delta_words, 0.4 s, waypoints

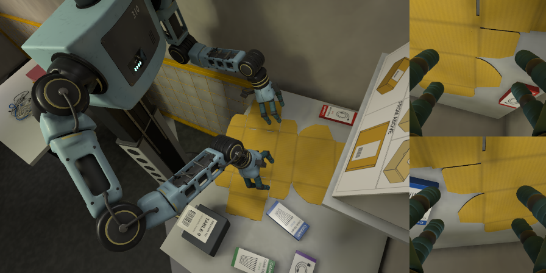R 29 743 314, 42 91 4, 30 -18 94, 70, tips 19 -42 131, 19 44 132, -19 44 132, -19 -44 132. L 104 744 553, 32 91 -27, 29 17 94, 70, tips 19 42 131, 19 -44 131, -19 -44 131, -19 44 131. Base. Camera 854, -19 82 54, 98 22 0

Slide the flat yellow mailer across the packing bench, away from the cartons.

R right 99 down 19 near 13 tipnear 2 cw 1 tipright 7 close 18t500510500i500490500m500490500r500511500 L right 92 down 19 near 36 tipnear 2 ccw 1 tipright 7 close 39t500478497i500529495m500529495r500471495 B500500500
